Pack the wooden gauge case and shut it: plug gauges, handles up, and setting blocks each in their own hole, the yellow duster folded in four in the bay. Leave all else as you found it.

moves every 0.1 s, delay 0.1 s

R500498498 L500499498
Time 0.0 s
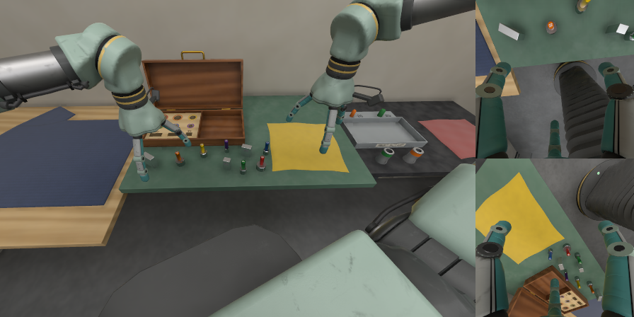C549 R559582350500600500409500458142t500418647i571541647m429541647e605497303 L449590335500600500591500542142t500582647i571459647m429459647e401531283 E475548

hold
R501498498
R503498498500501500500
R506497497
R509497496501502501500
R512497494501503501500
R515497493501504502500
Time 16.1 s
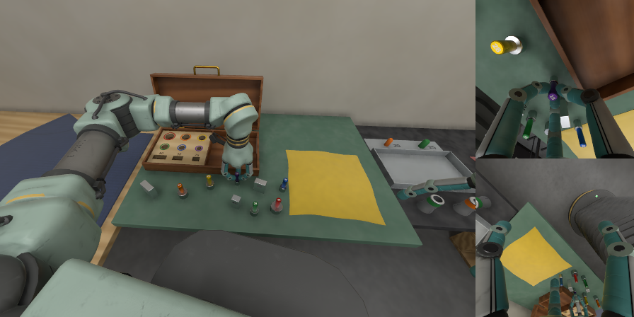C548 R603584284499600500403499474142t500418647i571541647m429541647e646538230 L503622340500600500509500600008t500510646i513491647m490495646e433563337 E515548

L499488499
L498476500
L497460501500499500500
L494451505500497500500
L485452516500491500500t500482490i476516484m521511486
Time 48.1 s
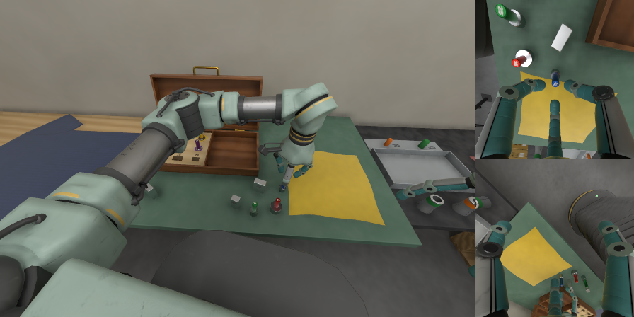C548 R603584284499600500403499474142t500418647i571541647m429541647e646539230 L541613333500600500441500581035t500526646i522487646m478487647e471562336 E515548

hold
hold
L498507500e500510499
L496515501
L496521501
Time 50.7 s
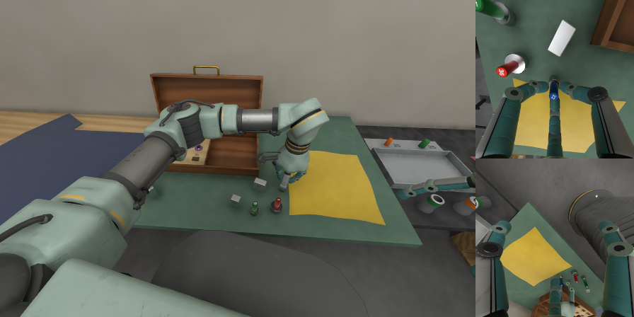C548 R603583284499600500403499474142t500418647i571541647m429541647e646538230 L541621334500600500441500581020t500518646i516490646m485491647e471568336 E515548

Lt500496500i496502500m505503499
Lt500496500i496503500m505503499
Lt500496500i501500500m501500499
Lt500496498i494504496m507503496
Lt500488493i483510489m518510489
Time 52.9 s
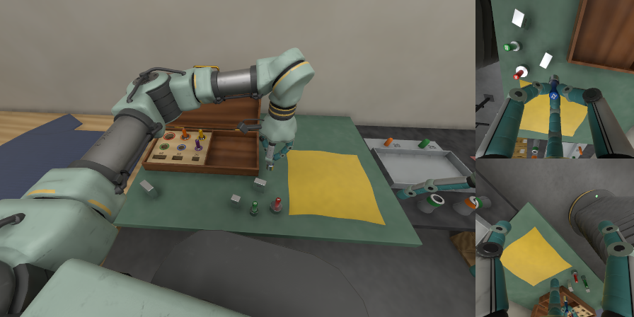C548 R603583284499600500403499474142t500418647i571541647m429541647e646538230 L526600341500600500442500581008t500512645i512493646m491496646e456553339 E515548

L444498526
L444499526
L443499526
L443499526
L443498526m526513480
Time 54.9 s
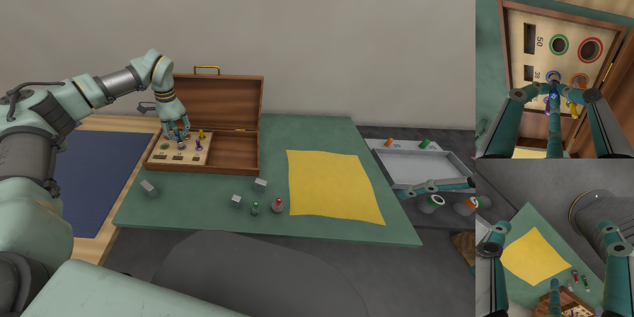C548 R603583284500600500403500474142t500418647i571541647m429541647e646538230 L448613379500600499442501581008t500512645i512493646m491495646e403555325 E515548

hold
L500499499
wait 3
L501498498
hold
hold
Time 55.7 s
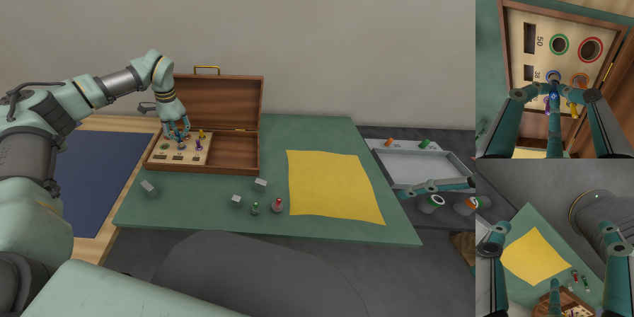C548 R603583284500600500403500474142t500418647i571541647m429541647e646538230 L449613379500600499442500581008t500512645i512493646m491495646e403555325 E515548

hold
L500499499
L500501498
L500503497
L500504497
L500505498
L500505498
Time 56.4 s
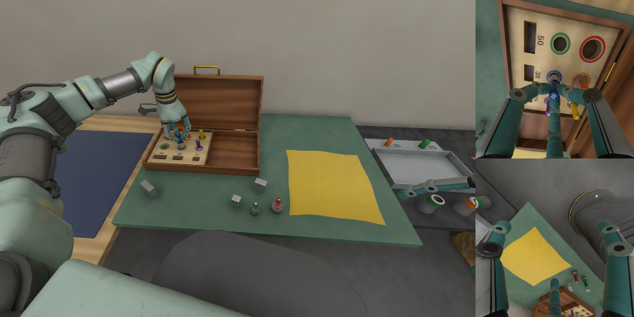C548 R603583284500600500403500474142t500418647i571541647m429541647e646538230 L449614379500600500442500581008t500512645i512493646m491495646e403556325 E515548

L500505499
L500505499
L499505499
L500506499
L500506499
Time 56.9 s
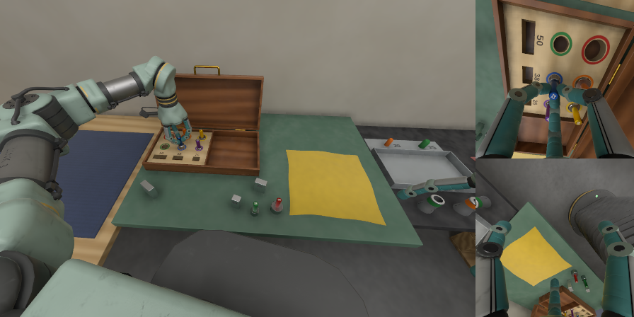C548 R603583284500600500403500474142t500418647i571541647m429541647e646538230 L449617378500600499442500581008t500512645i512493646m491495646e403557325 E515548

L500505499
L500503499
hold
hold
hold
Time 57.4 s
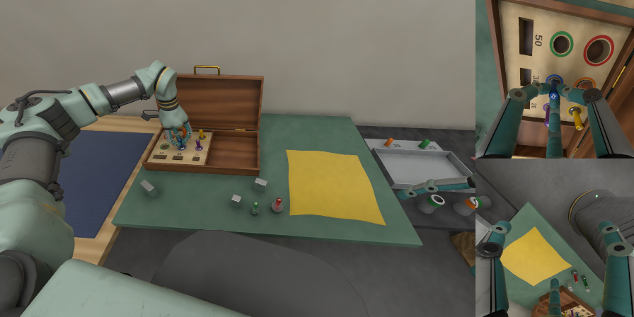C548 R603583284500600500403500474142t500418647i571541647m429541647e646538230 L449620378500600499442500581008t500512645i512493646m491495646e403559325 E515548

L500499498t501488493i482511489m517507490
Lt500498499i497502499m503501499
Lt500501500i501499500m499500500
L499497499t500502500i502499500m498499500
L500489499t500503499i502498499m497498499
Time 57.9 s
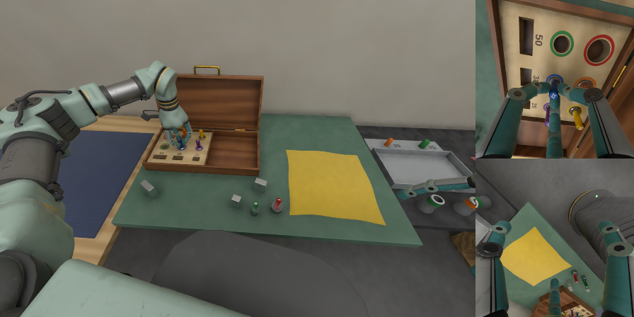C548 R603583284500600500403500474142t500418647i571541647m429541647e646538230 L449620378500600500442500581012t500514646i514492647m490494646e403559325 E515548

L502478497t500506500i505497500m493495500
L511467491t500511500i509495500m489493500
L521463482t500509501i506496501
L533470473
L542482467
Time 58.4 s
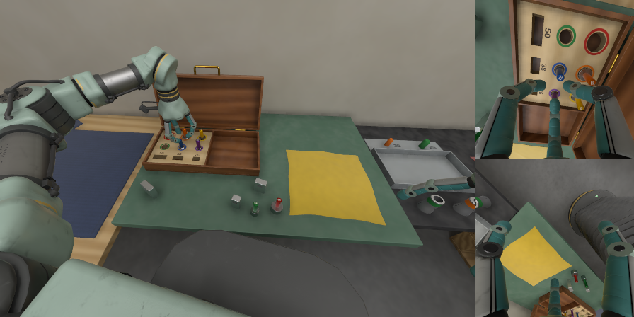C548 R603583284500600500403500474142t500418647i571541647m429541647e646538230 L454608375500600500442500581033t500525646i522487647m479488646e403554325 E515548

L547492464i501500500
L549497463
L548499462
L548499462
L548499462500500499500e532511514
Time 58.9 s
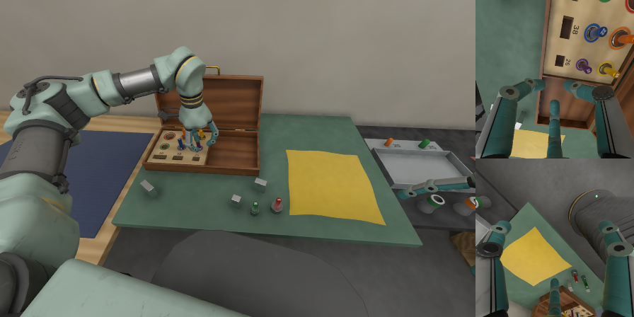C548 R603583284500600500403500474142t500418647i571541647m429541647e646538230 L475606359500600500442500581035t500525646i523487647m478487646e410553329 E515548

L548499462
L548499463
L548499463
L548499463
L548498462
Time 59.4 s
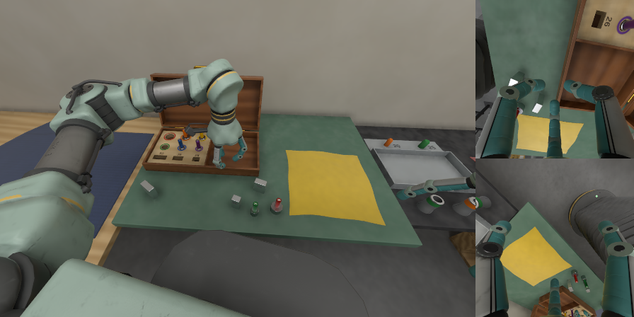C548 R603584284500600500403500474142t500418647i571541647m429541647e646539230 L497606342500600500442500581035t500525646i523487647m478487646e425557335 E515548

L548498462
L548499463
L547499463
L547500463
L544504465
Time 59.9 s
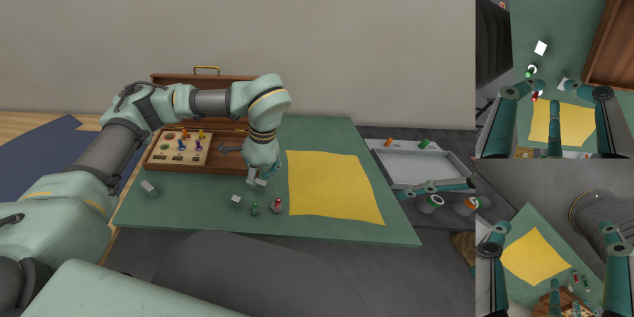C548 R603584284500600500403500474142t500418647i571541647m429541647e646539230 L519606326500600500442500581035t500525646i523487647m478487646e448560339 E515548

L539510469
L527515478
L514516487
L504512495
hold
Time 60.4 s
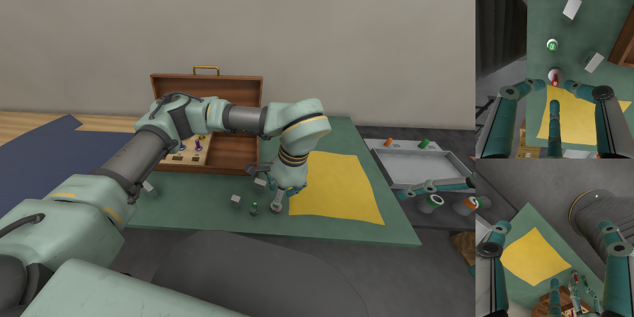C548 R603584284499600500403499474142t500418647i571541647m429541647e646539230 L532612315500600500442500581035t500525646i523487647m478487646e466564337 E515548

L499500499
hold
hold
L500508501
L500518502
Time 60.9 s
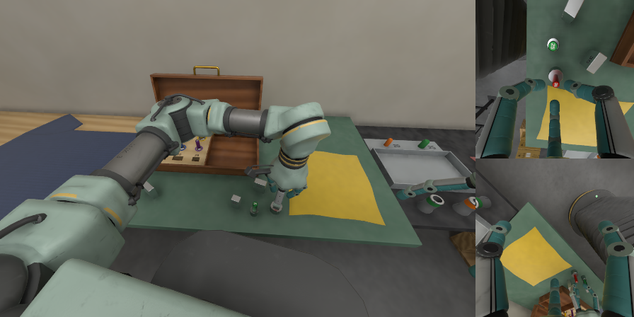C548 R603584284499600500403499474142t500418647i571541647m429541647e646539230 L533612315500600500442500581035t500525646i523487647m478487646e467565337 E515548

L500524502
L499521501
L499513500
L499505499501500500500
hold
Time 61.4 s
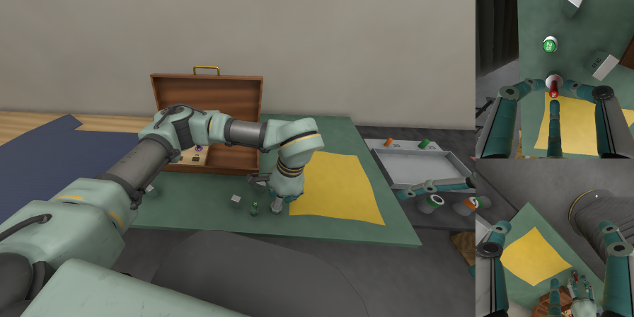C548 R603584284499600500403499474142t500418647i571541647m429541647e646539230 L533621316500600500442500581035t500525646i523487647m478487646e466571336 E515548

hold
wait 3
L498499500
L497499500
hold
hold
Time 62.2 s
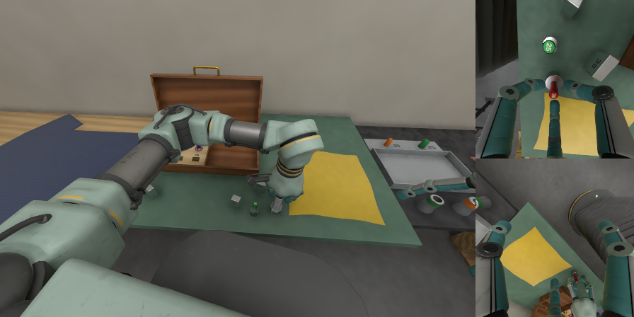C548 R603584284499600500403499474142t500418647i571541647m429541647e646539230 L533621316500600501442500581035t500525646i523487647m478487646e466571336 E515548

hold
L499500499t500497501i496502500m503502501
Lt500496501i495503500
Lt500495500m504502500
Lt500494500i495503500m505503500
Lt500494500i495503500m505503500
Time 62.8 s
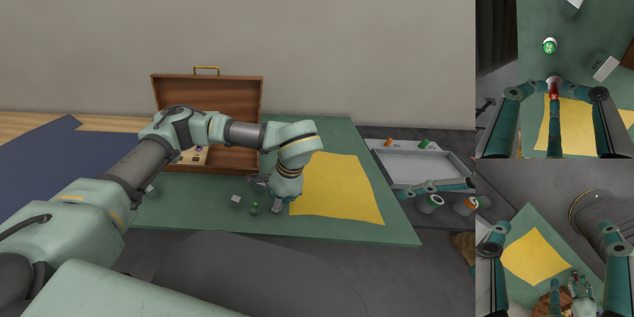C548 R603584284499600500403499474142t500418647i571541647m429541647e646539230 L533622316500600500442500581027t500521647i518489647m481489647e466571336 E515548

Lt500494500i495503500m505503500
Lt500494500i495503500m505503500
Lt500494500i495503500m505503500
Lt500494500i499501500m505503500
Lt500499499m505503499
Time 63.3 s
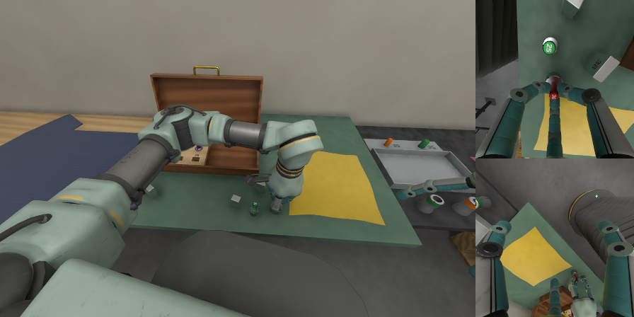C548 R603584284499600500403499474142t500418647i571541647m429541647e646539230 L533622316500600500442500581012t500513648i513493648m488493647e466571336 E515548

Lt500490495i487507493m511507494
Lt500484491i478513486m519511487
Lt500482490i476514484m521512485
L499497499i478513485
L499488499
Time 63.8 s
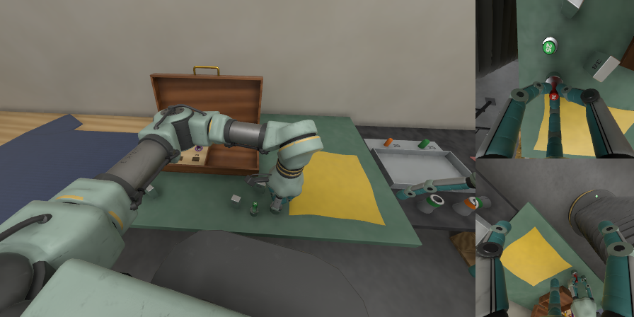C548 R603584284499600500403499474142t500418647i571541647m429541647e646539230 L533622316500600500442500581009t500511647i512493647m490494647e466571336 E515548

L498476500
L497460501e501476504
L493449504500500500500e497468505
L482451512t500481489i475514483m522513484
L469460522t500479487i473516480m525515481
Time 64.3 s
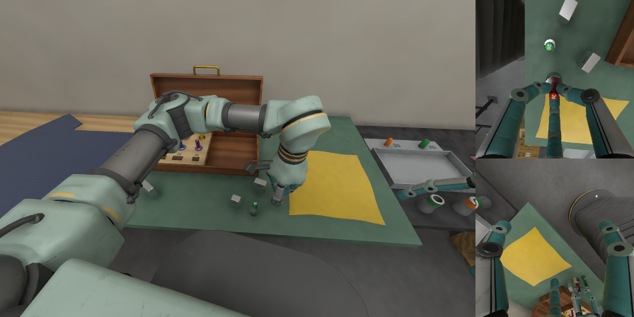C548 R603584284499600500403499474142t500418647i571541647m429541647e646538230 L531607317500600500442500581008t500511647i512493647m490494647e466563337 E515548

L458477531t500477485i471517477m527516478
L452489536
L449497538
L449498538t500478486
L450498537
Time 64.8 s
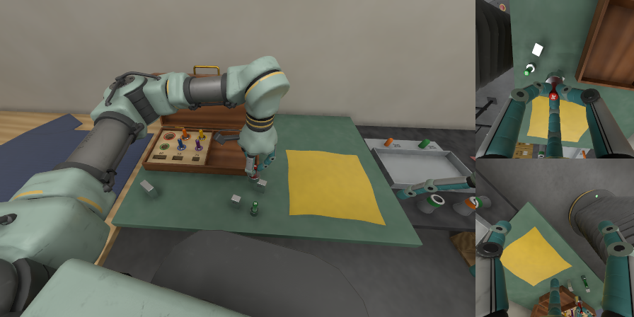C548 R603583284499600500403500474142t500418647i571541647m429541647e646538230 L513600332500600500442500581008t500511646i512493647m490494646e447555339 E515548

L450498537
L450498537
L449498538
L449498538
L450498538
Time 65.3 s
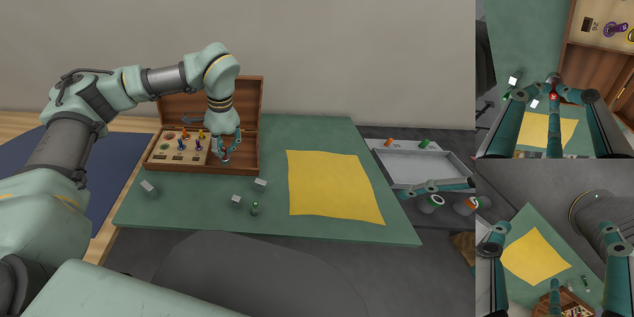C548 R603584284499600500403499474142t500418647i571541647m429541647e646539230 L491600349500600500442500581008t500511646i512494647m490493646e424552335 E515548

L450498537
L450499537
L450498537
L450498537
L450498537
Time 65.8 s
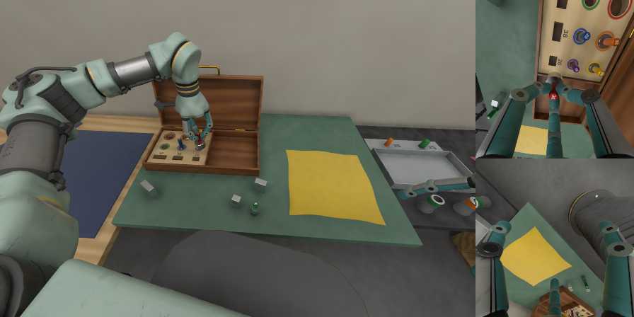C548 R603584284499600500403500474142t500418647i571541647m429541647e646538230 L468600367500600500442500581008t500511646i512494647m490493646e410549329 E515548

L450498538
L450498537
L451499537
L451501536
L454504535500499501500
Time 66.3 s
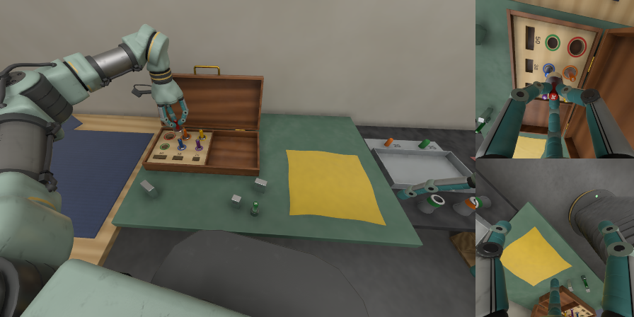C548 R603583284500600500403500474142t500418647i571541647m429541647e646538230 L446600384500600500442501581008t500511646i512494647m490493646e406547326 E515548

L462515528
L473525520
L485530510i470516477m526517478
L494525504
L499514500
